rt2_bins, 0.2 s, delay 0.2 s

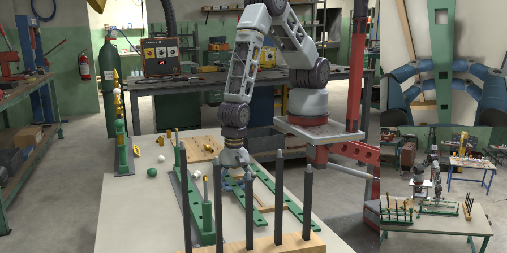R 702 292 8, 2 0 -100, 100 0 2, 23, tips 19 -20 129, 18 19 129, -18 19 129, -18 -20 129. Base. Camera 1012 1269 505, -17 -95 -26, -98 19 -5

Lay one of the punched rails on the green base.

0 133 129 148 128 128 128 239 128 128 128 128 128 128 128 128 128 128 128 128 128 128 128
